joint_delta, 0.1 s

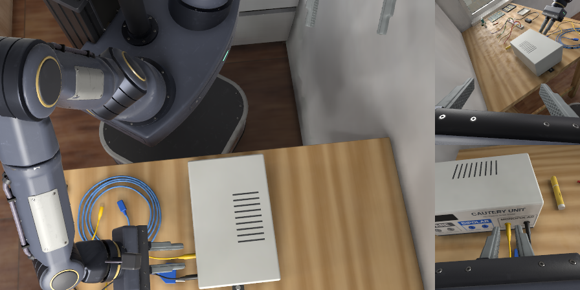R joints 28 7 -40 116 52 65 45, 328 -422 81, 63 43 -64, 56 -83 0, 24. L joints -24 -2 -9 108 39 51 73, 407 34 300, 29 -81 -51, -90 -6 -42, 110. Torso joints 448. Camera 412 -410 922, -14 25 -96, 88 48 0

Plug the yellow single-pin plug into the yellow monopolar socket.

R508448484466438555554536
